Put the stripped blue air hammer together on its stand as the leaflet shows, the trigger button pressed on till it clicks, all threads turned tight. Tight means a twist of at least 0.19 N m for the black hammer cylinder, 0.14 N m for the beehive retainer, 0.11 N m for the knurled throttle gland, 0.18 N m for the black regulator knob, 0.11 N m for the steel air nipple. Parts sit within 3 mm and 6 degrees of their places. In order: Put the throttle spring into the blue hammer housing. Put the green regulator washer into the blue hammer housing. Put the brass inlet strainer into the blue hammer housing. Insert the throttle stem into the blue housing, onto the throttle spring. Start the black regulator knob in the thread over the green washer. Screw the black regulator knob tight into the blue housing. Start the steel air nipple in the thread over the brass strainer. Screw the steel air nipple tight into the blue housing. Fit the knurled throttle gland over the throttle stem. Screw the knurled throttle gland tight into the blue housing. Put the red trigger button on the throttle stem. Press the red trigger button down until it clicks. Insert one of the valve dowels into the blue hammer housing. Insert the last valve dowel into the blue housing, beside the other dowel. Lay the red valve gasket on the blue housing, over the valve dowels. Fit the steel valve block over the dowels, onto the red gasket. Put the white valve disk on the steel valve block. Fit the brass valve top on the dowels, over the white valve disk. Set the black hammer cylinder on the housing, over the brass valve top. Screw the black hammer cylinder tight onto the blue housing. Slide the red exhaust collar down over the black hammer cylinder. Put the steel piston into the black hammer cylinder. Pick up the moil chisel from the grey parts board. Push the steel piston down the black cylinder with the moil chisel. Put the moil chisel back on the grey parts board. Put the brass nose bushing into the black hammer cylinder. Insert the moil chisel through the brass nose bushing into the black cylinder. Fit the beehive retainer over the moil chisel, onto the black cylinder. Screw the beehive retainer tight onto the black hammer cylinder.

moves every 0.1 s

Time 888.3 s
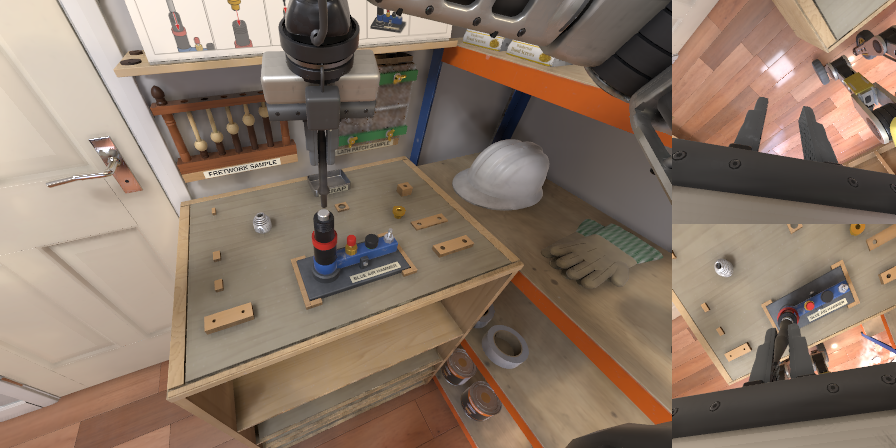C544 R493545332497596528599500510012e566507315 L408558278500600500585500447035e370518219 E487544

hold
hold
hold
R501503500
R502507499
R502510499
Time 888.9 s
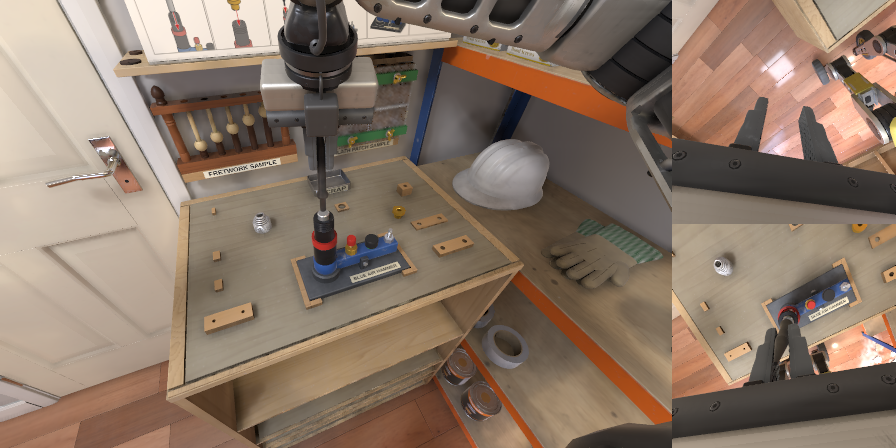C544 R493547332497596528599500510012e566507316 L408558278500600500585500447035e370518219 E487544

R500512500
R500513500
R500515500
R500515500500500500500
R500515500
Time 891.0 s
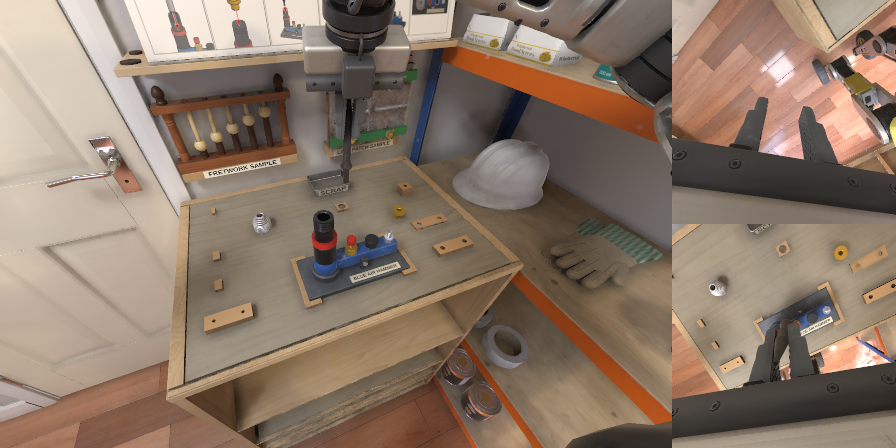C544 R504542346497596528599500510012e572508314 L408558278500600500585500447035e370518219 E487544

R533517545
R533520544
R532522543
R532523542
R531525542
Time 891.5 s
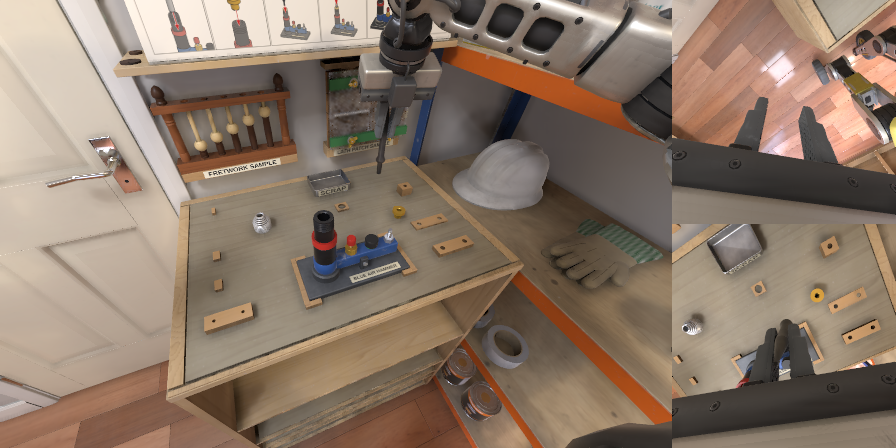C544 R520553368497596528599500511012e580516313 L408558278500600500585500447035e370518219 E487544

R530528541
R529530540
R529531539
R528532539
R526533538
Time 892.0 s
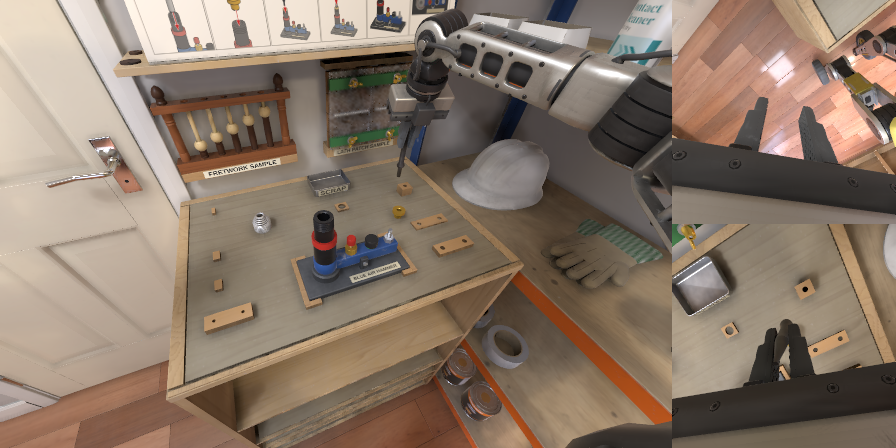C544 R539571392497596527599500510012e578524315 L408558278500600500585500447035e370518219 E487544

R523533533
R519530528
R512523519
R505515510
R501506504
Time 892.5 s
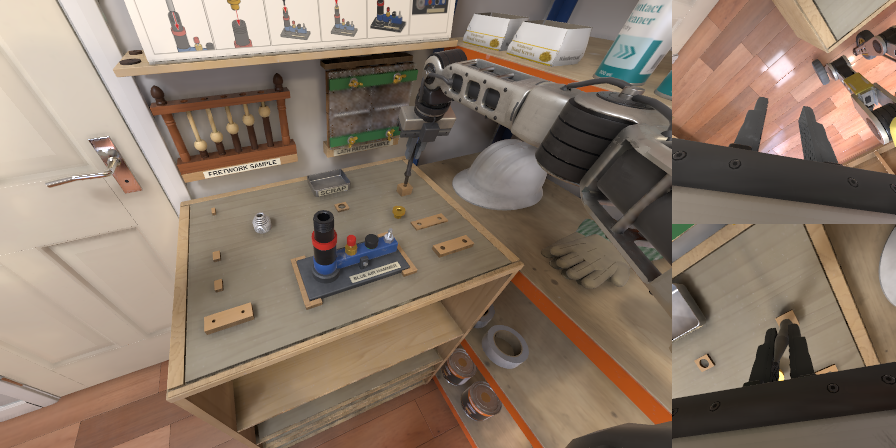C544 R547584403497596528599500511012e569530318 L408558278500600500585500447035e370518219 E487544

hold
R499499500
hold
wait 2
R500501499500500501500
R500503498
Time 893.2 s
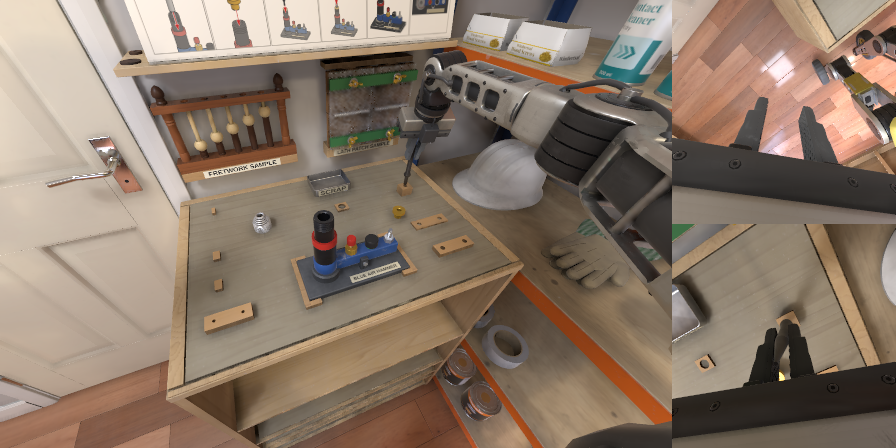C544 R546584402496596528599501511012e569531318 L408558278500600500585500447035e370518219 E487544

R500505498
R499505499
R499505500
R499505500
R499505500
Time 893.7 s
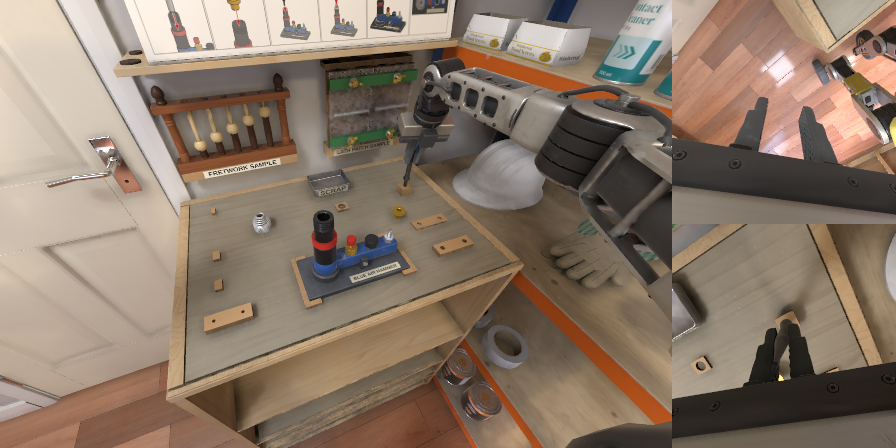C544 R546587402497596528599500510012e569532318 L408558278500600500585500447035e370518219 E487544

R500505500
R500505500
R500504500
R499504500
R499505499
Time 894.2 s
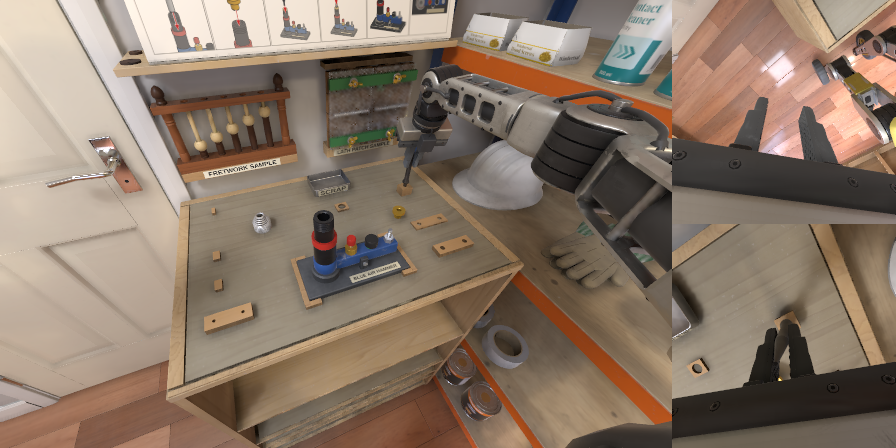C544 R546590402497596528599500510012e569533318 L408558278500600500585500447035e370518219 E487544

R500505499
R500505500
hold
hold
R499501500500500500510
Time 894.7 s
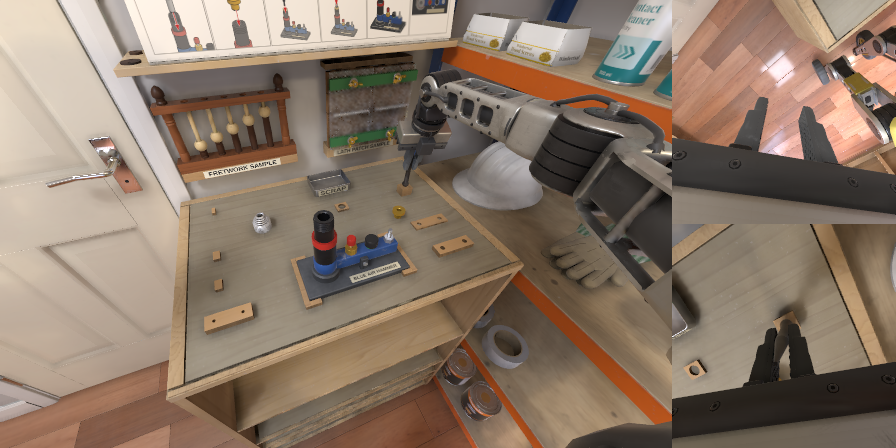C544 R546592402497596528599500510012e568534318 L408558278500600500585500447035e370518219 E487544

R499501500500500500507
hold
R501500500
R501499499
R501496497
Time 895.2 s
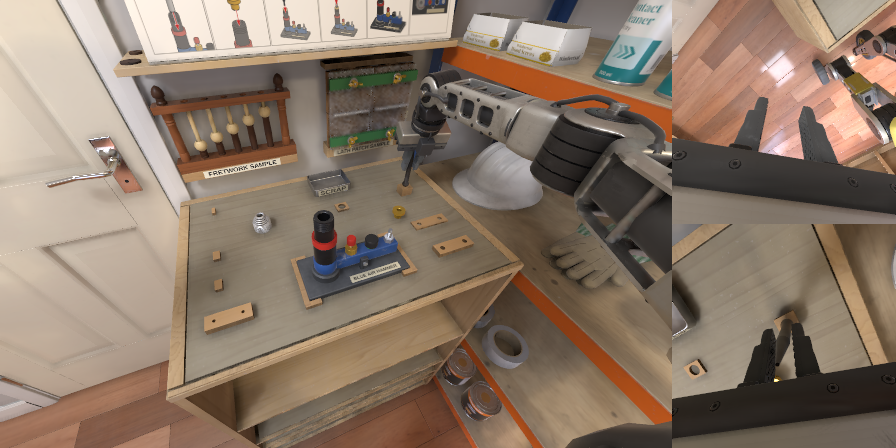C544 R546592402497596528599500511019e569534318 L408558278500600500585500447035e370518219 E487544

R502494493499499500507
R503494481497498500500
R503498467496496500514
R499506458493493499500e533498488
R492515456488490497503e516499493
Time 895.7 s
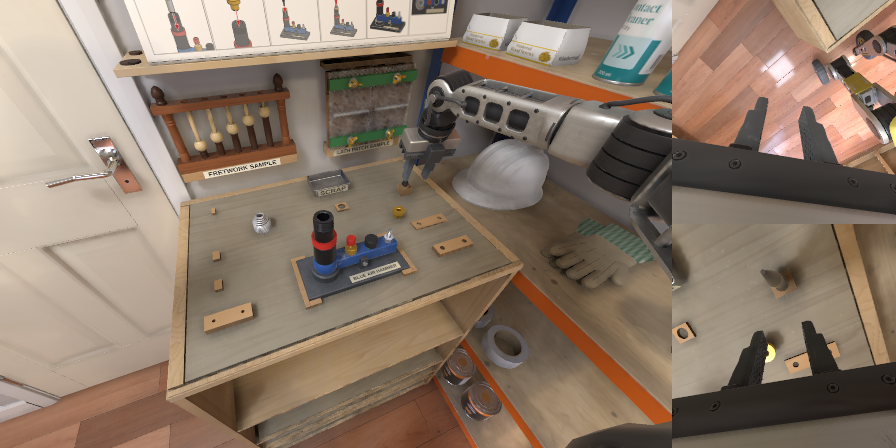C543 R547591389496598522599500517039e582533313 L408558278500600500585500447035e370518219 E487544

R481522465486487496500
R476525476486486496500
R481521487489490497500
R489513494493494498500
R495507497
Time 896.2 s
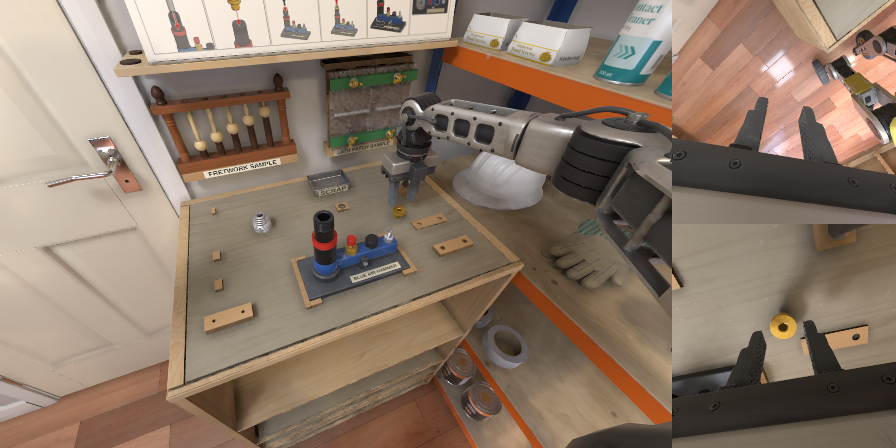C544 R538601377500600500593500536042e575536316 L408558278500600500585500447035e370518219 E487544

hold
hold
hold
hold
hold
R501504500
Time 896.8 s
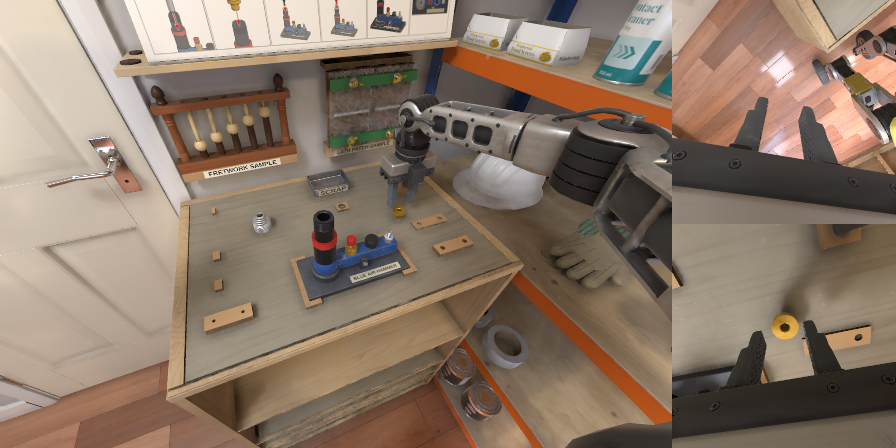C544 R538602377500600500593500536042e574536316 L408558278500600500585500447035e370518219 E487544

R501508500
R501512499
R500513499
R501510500
R500506500
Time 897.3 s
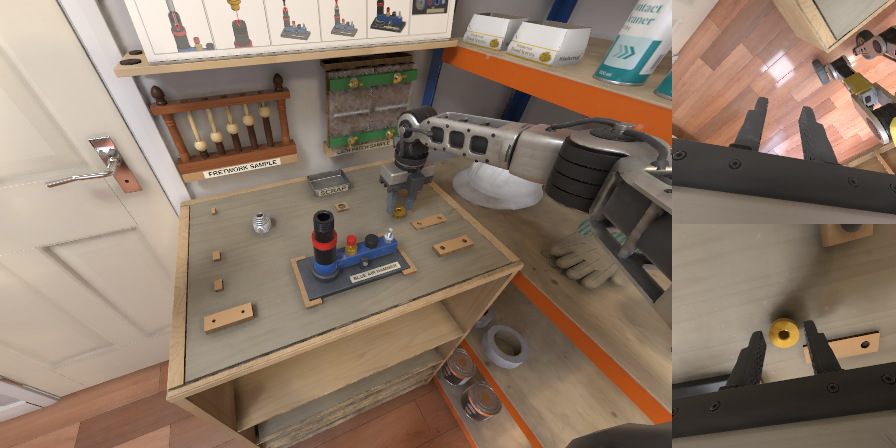C544 R538607377500600500593500536042e574539316 L408558278500600500585500447035e370518219 E487544

R500502500
hold
R500500500500500500482
hold
hold
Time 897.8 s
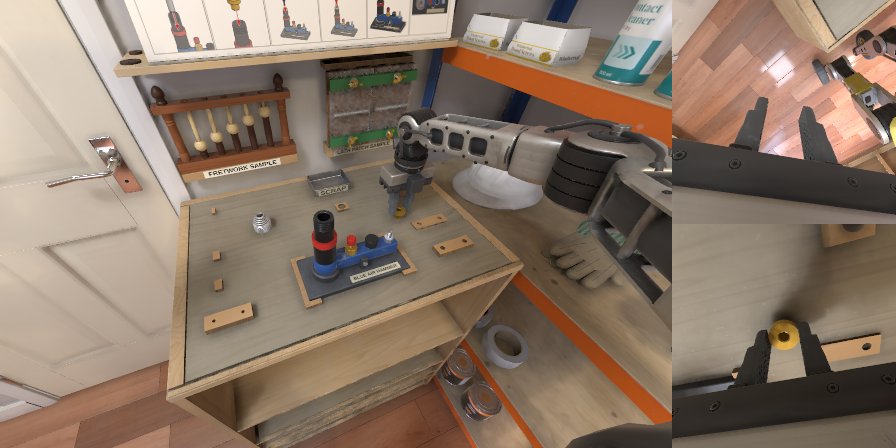C544 R538608377500600500593500536031e574539316 L408558278500600500585500447035e370518219 E487544

hold
hold
R500500500500500500492
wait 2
R499495499
R498488498
R493476493
R487467487
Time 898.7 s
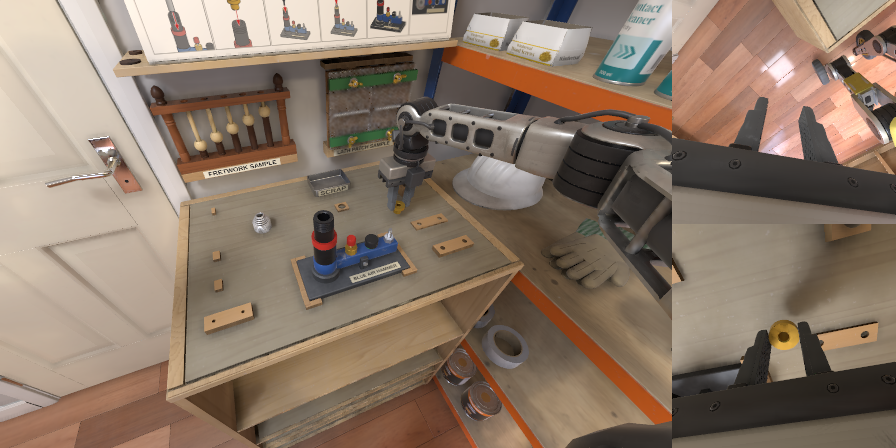C544 R536603375500600500593500536031e576537315 L408558278500600500585500447035e370518219 E487544

R481461481
R477459477
R474459474
R472461472
R471463471
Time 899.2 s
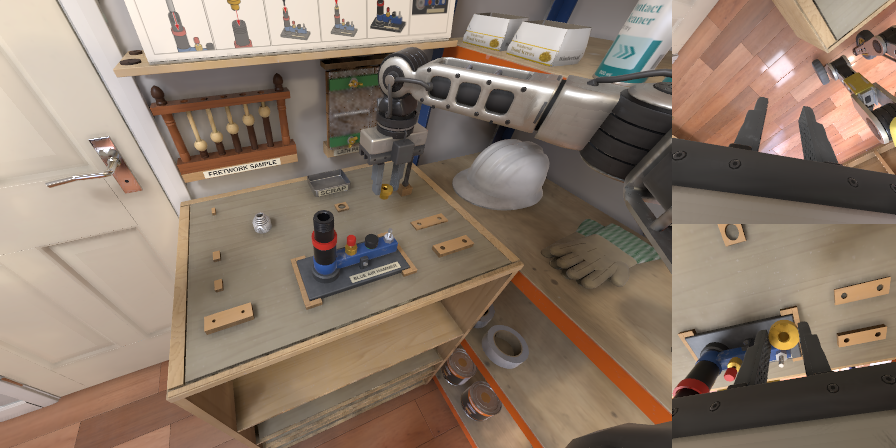C544 R522579361500600501593500536031e578527315 L408558278500600500585500447035e370518219 E487544

R470465470
R468469469
R466472467
R465478465
R464483464
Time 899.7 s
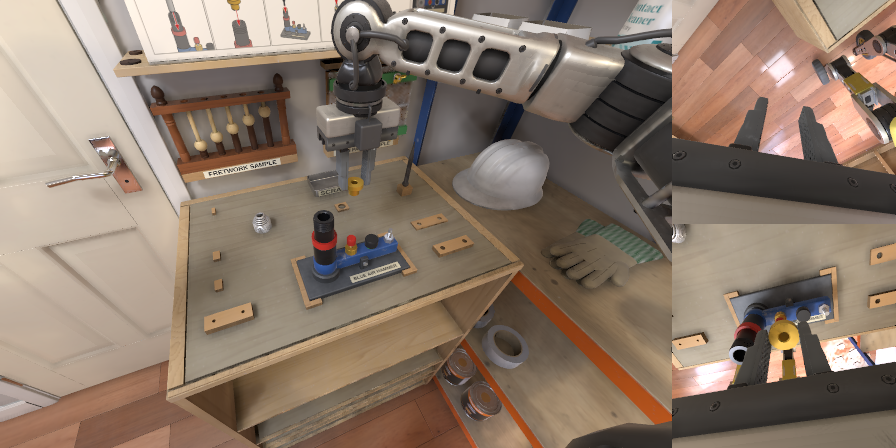C544 R504564343500600500593500536031e572520317 L408558278500600500585500447035e370518219 E487544

R467491467
R471497472e482494503
R481502481e487496502
R490505490
R496504496
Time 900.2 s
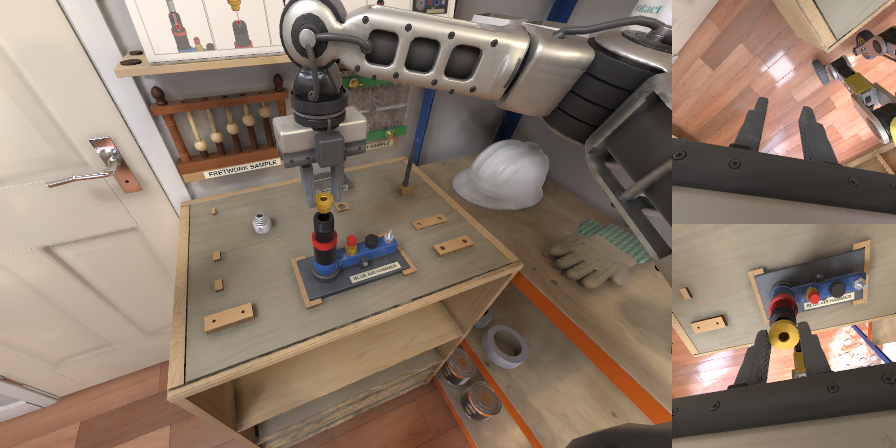C544 R493564332500600500593500536031e564518318 L408558278500600500585500447035e370518219 E487544

hold
hold
R500500500
R500502500
R500504499
R500505498
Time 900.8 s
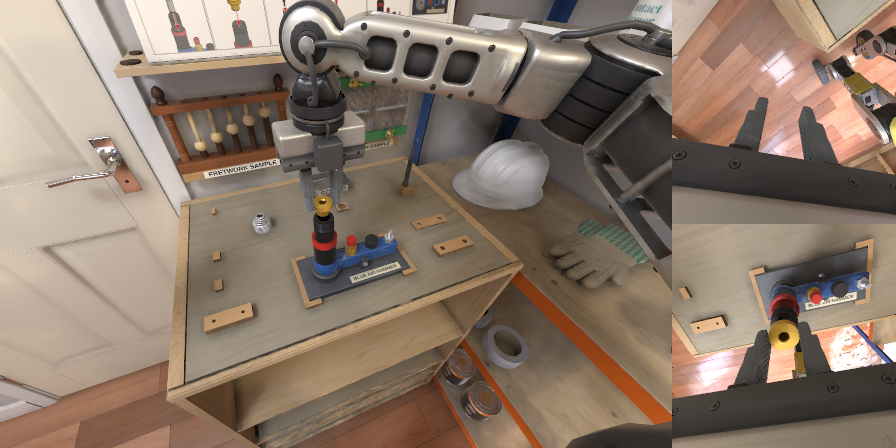C544 R493565331500600500593500536031e563519318 L408558278500600500585500447035e370518219 E487544

R501505499
R501505500
R500505500
R500505500
R500505500
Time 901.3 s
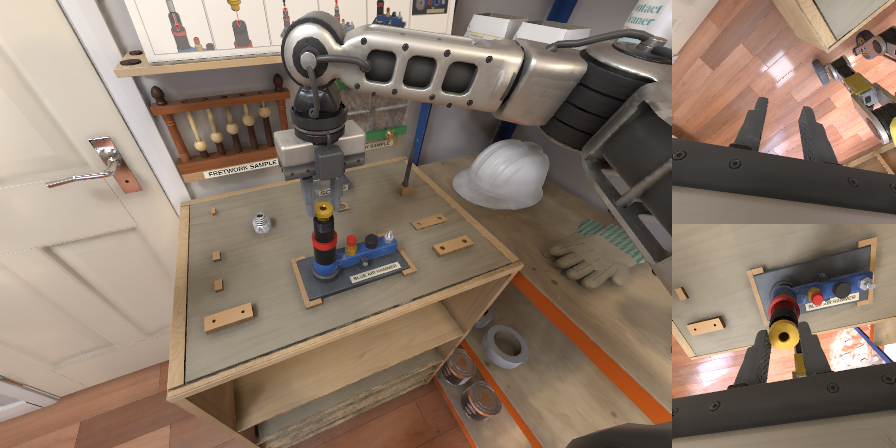C544 R493568331500600500593500536031e564520319 L408558278500600500585500447035e370518219 E487544

R500505500
R500506500
R500506500
R500505500
hold
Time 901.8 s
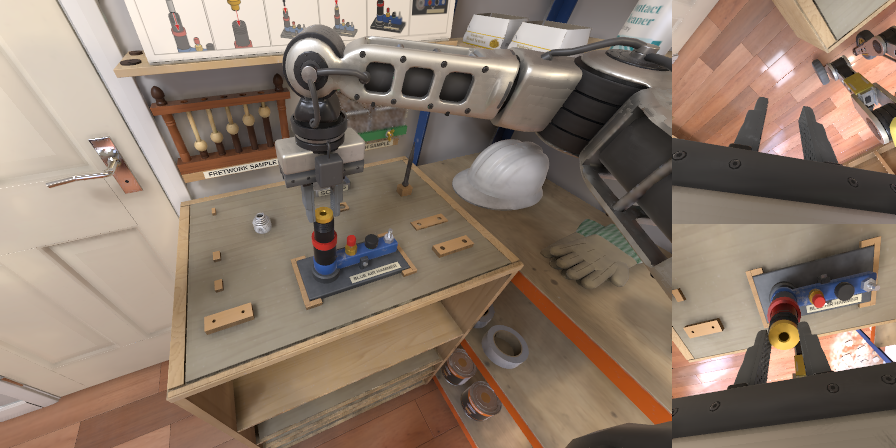C544 R493570331500600500593500536031e564522319 L408558278500600500585500447035e370518219 E487544

hold
R500500500
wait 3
R500500500500500500510
R500500500500500500507
hold
hold
R500498500
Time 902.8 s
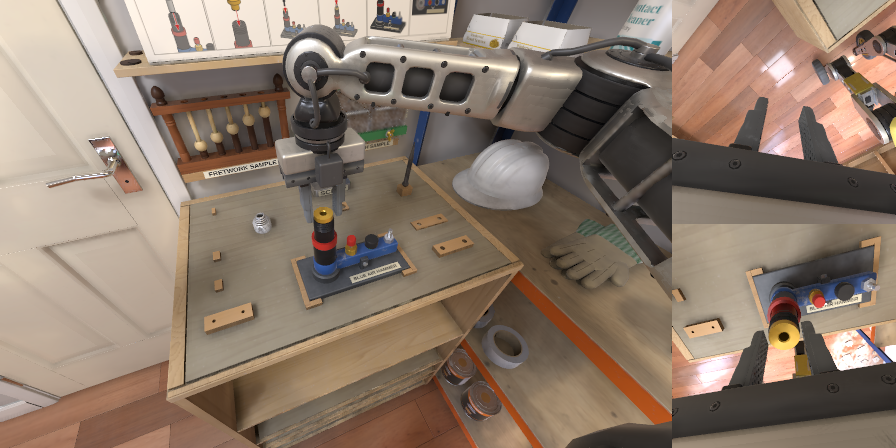C544 R493570331500600500593500536038e564522319 L408558278500600500585500447035e370518219 E487544

R500495501
R503489504
R509482511501501501497
R516479521502502501500
R524480532504503501500
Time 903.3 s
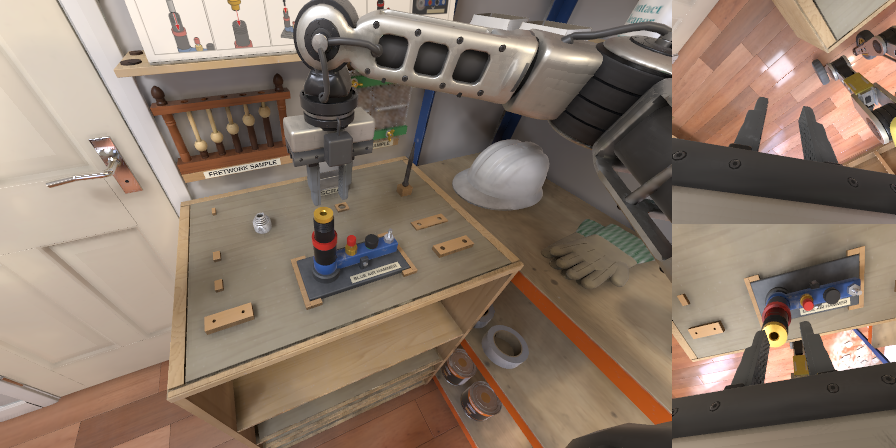C544 R497563336499600502594500535035e567519318 L408558278500600500585500447035e370518219 E487544

R530484540505505501496
R532487543505505502500
R533490544505505502500
R533494545505505501500
R533497545505504501496
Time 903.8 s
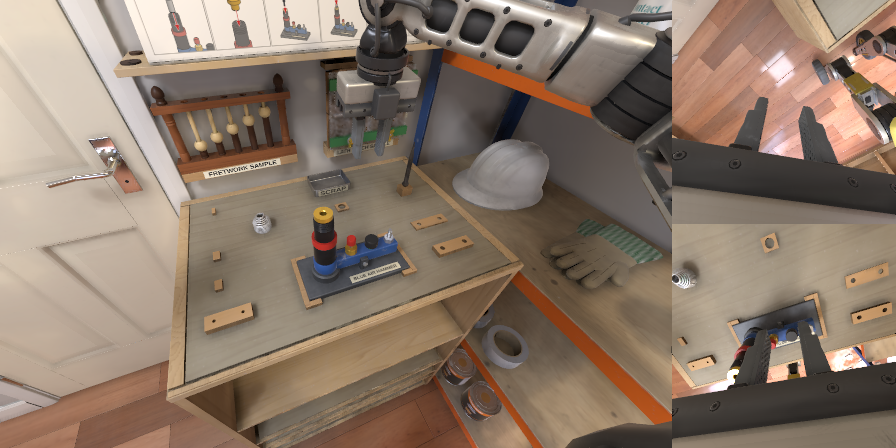C544 R514557360497599511597500526031e575517315 L408558278500600500585500447035e370518219 E487544

R534500545505504501500
R534503545505505501500
R533506545505505501500
R533509545506505500496
R533513544506505500500
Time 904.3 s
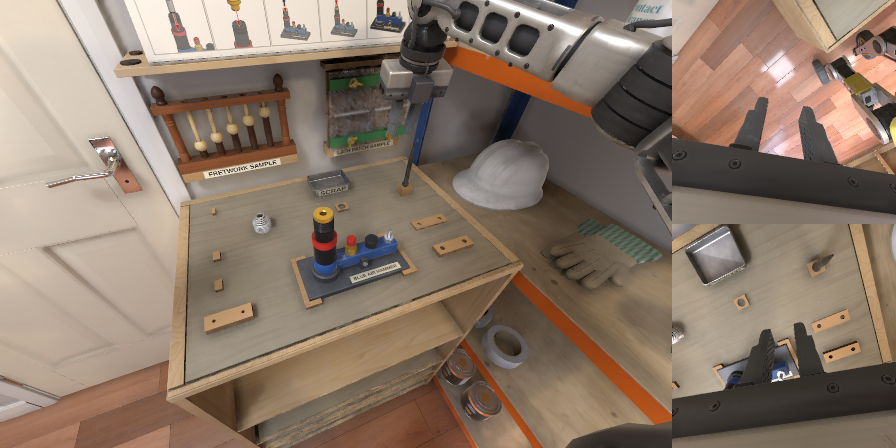C544 R531558382496598518598501518023e575519316 L408558278500600500585500447035e370518219 E487544

R531515542505504501500
R527517537505504501500
R520517530504503500500
R512514519503502500500
R505509509
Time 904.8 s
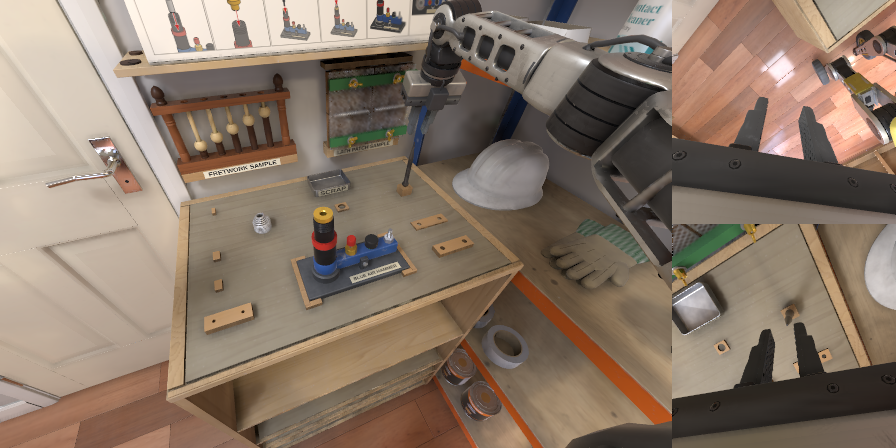C544 R546567402497596526599500511023e567522318 L408558278500600500585500447035e370518219 E487544

R501504503
hold
hold
hold
hold
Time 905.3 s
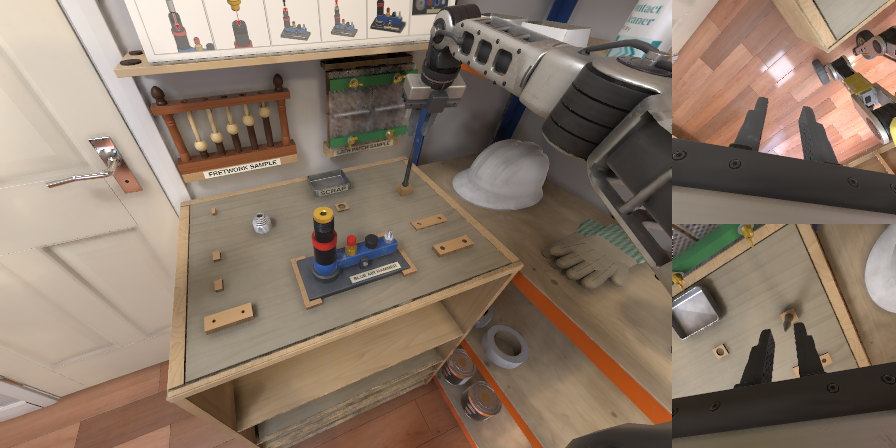C544 R546568403497596527599500511023e567523318 L408558278500600500585500447035e370518219 E487544

R500506500
R500513500
R500521500500501499500
R500526500
R500530499500500500500
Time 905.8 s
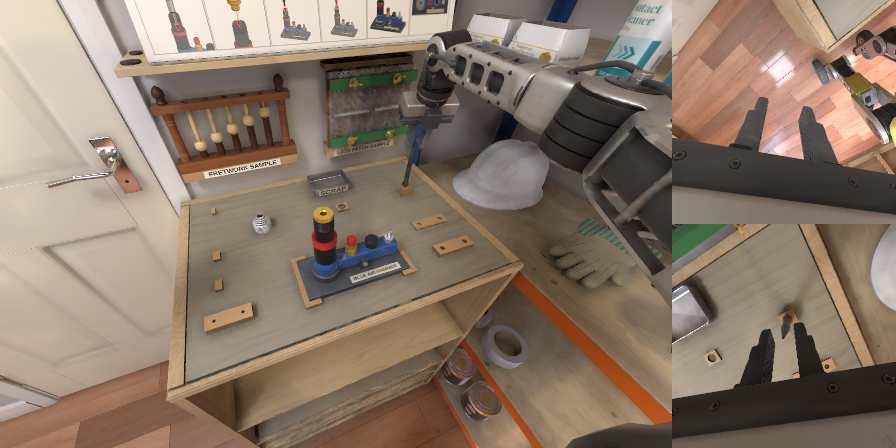C544 R546578402498596527599499510023e568527318 L408558278500600500585500447035e370518219 E487544

R500530500
R500529500
R500526500
R500518500
R500509500
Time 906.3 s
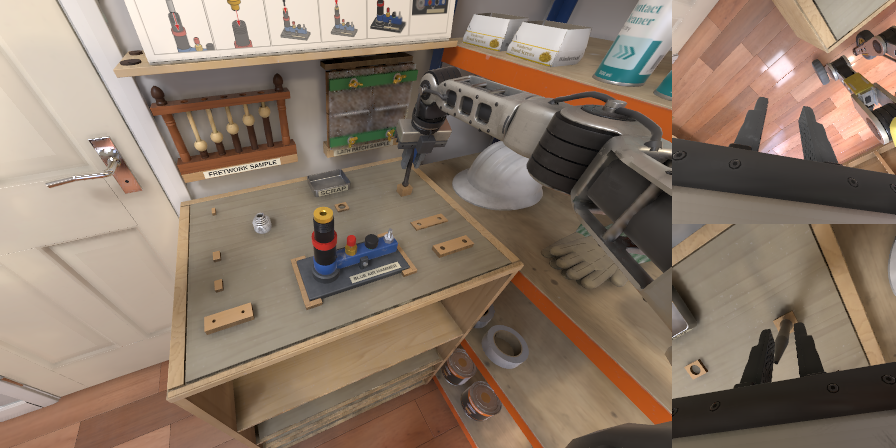C544 R546591402497596527599500510023e568534318 L408558278500600500585500447035e370518219 E487544

R500504500
hold
hold
R500499500500500500477
hold
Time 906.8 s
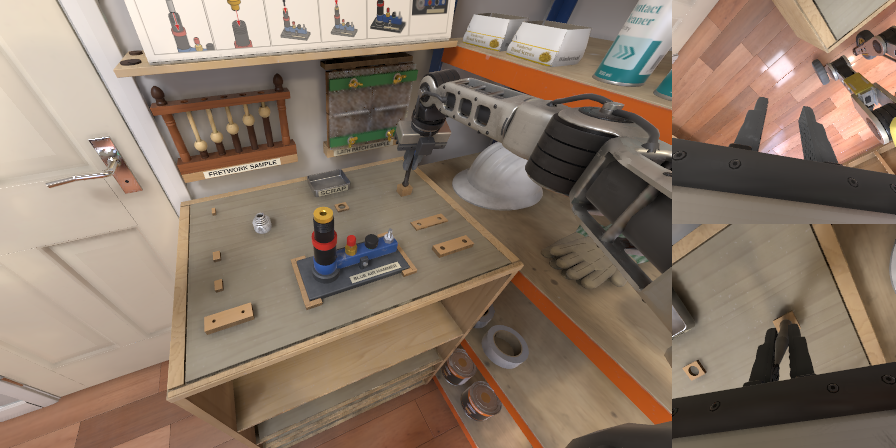C544 R546592402498596527599500510011e567534318 L408558278500600500585500447035e370518219 E487544

hold
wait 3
R499495500
R499489500
R500481500
R499474499
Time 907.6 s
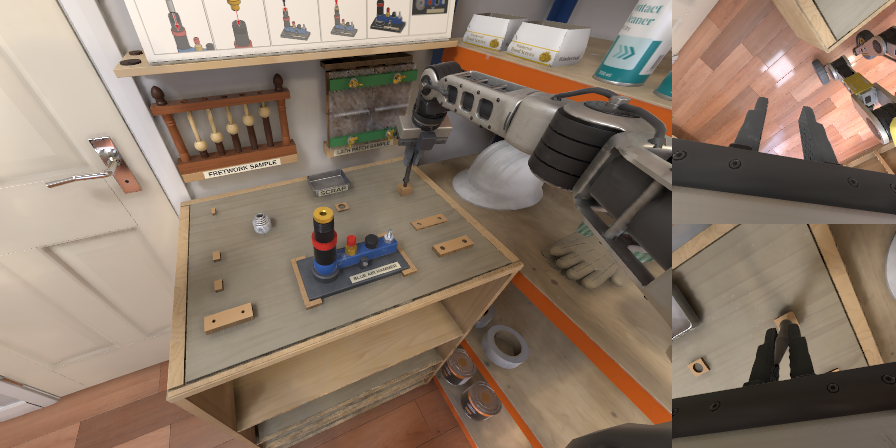C544 R546587402498596527599499510012e568532318 L408558278500600500585500447035e370518219 E487544

R496469494
R492468488
R485468480
R479468472
R475469466
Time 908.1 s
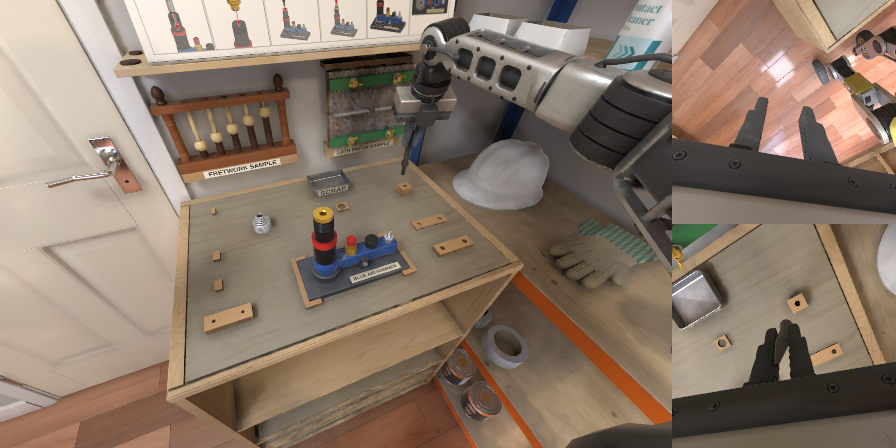C544 R540570394498596528599499510012e576524316 L408558278500600500585500447035e370518219 E487544

R473470464
R472472463
R471473462e505484496
R470475461
R469477461
